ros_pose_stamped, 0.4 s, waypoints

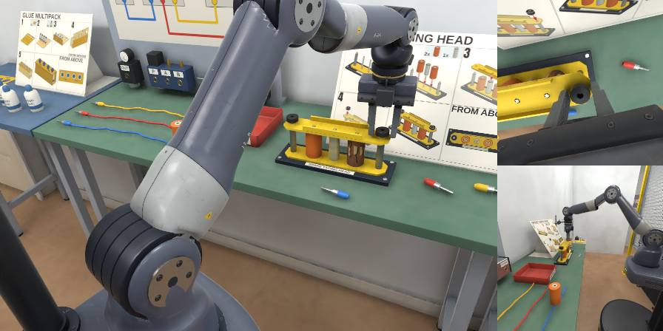R 652 -15 117, -1 0 -100, 35 -94 0, 36. Camera -81 -358 565, 57 61 -56, 68 -72 -9
pose: {position: {x: 0.6524, y: -0.0153, z: 0.1165}, orientation: {x: -0.984, y: -0.179, z: 0.003, w: 0.000}}
gripper: {position: 0.0356}

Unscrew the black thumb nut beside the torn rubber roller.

pose: {position: {x: 0.6521, y: -0.0149, z: 0.1166}, orientation: {x: -0.996, y: -0.087, z: 0.000, w: -0.003}}
